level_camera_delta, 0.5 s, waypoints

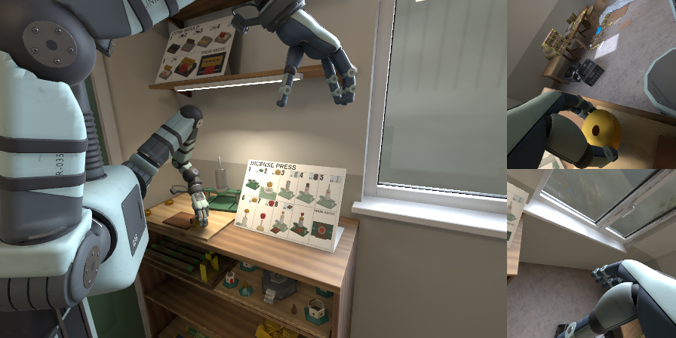R 92 -4 385, 0 100 0, 97 0 23, 81, tips 13 -10 103, 18 89 104, 3 90 105, -11 90 102. L -238 452 872, 1 100 -1, -53 1 85, 50, tips 13 -8 105, 20 -70 106, 5 -71 105, -9 -34 50. Base. Camera 507, -1 26 96, 100 5 0

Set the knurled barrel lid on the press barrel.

R499500499 L436412547500489500485t502471494i498515498m500516496r500499498 B500500500
